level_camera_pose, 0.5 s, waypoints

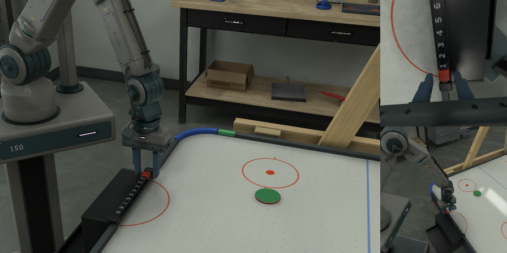R -94 660 1056, 0 100 -1, -95 0 30, 38. Camera 1595, 1 45 89, 100 -2 0
R476665514500600499405500530038

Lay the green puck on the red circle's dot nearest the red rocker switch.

R477662514500600499405500530038
